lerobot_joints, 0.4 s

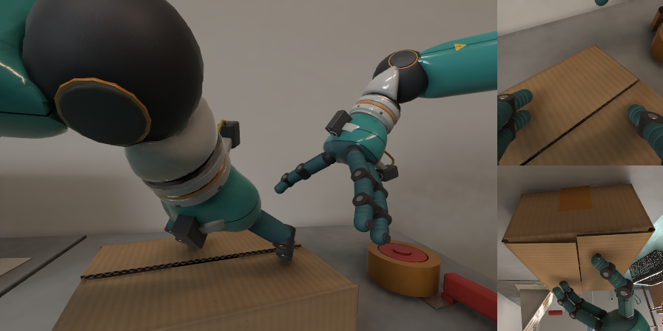R joints 43 95 -26 115 -56 59 36, 423 -256 157, 11 62 -77, -98 18 0, 126, tips 0 -101 126, 12 102 128, -12 101 129. L joints 99 26 -80 114 -147 69 -20, 445 -167 125, 55 -51 -66, -73 -68 -8, 99, tips 0 58 145, 12 -57 147, -12 -59 146. Torso joints 441. Base. Camera 184 -43 245, 88 -47 -9, -47 -88 0
{"right_j1.pos": 42.7, "right_j2.pos": 94.8, "right_j3.pos": -26.1, "right_j4.pos": 115.4, "right_j5.pos": -55.7, "right_j6.pos": 58.6, "right_j7.pos": 36.2, "right_grip.pos": 100, "right_thumb_x.pos": 0.0, "right_thumb_y.pos": -100.9, "right_thumb_z.pos": 126.0, "right_index_x.pos": 11.5, "right_index_y.pos": 102.5, "right_index_z.pos": 128.4, "right_middle_x.pos": -11.5, "right_middle_y.pos": 101.2, "right_middle_z.pos": 129.3, "left_j1.pos": 98.6, "left_j2.pos": 26.4, "left_j3.pos": -80.0, "left_j4.pos": 113.9, "left_j5.pos": -146.5, "left_j6.pos": 68.9, "left_j7.pos": -19.7, "left_grip.pos": 78, "left_thumb_x.pos": 0.0, "left_thumb_y.pos": 58.1, "left_thumb_z.pos": 145.5, "left_index_x.pos": 11.5, "left_index_y.pos": -56.5, "left_index_z.pos": 146.9, "left_middle_x.pos": -11.5, "left_middle_y.pos": -59.3, "left_middle_z.pos": 146.1, "t1.pos": 441.3, "forward.pos": 0.0, "left.pos": 0.0, "turn_left.pos": 0.0}

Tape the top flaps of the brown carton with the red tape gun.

{"right_j1.pos": 42.3, "right_j2.pos": 95.3, "right_j3.pos": -25.7, "right_j4.pos": 115.1, "right_j5.pos": -54.9, "right_j6.pos": 58.8, "right_j7.pos": 35.3, "right_grip.pos": 100, "right_thumb_x.pos": 0.0, "right_thumb_y.pos": -98.3, "right_thumb_z.pos": 128.6, "right_index_x.pos": 11.5, "right_index_y.pos": 98.8, "right_index_z.pos": 130.7, "right_middle_x.pos": -11.5, "right_middle_y.pos": 97.7, "right_middle_z.pos": 131.3, "left_j1.pos": 98.3, "left_j2.pos": 26.4, "left_j3.pos": -80.4, "left_j4.pos": 113.4, "left_j5.pos": -146.2, "left_j6.pos": 68.4, "left_j7.pos": -20.1, "left_grip.pos": 76, "left_thumb_x.pos": 0.0, "left_thumb_y.pos": 58.2, "left_thumb_z.pos": 145.8, "left_index_x.pos": 11.5, "left_index_y.pos": -56.9, "left_index_z.pos": 146.9, "left_middle_x.pos": -11.5, "left_middle_y.pos": -53.3, "left_middle_z.pos": 147.1, "t1.pos": 440.8, "forward.pos": 0.0, "left.pos": 0.0, "turn_left.pos": 0.0}
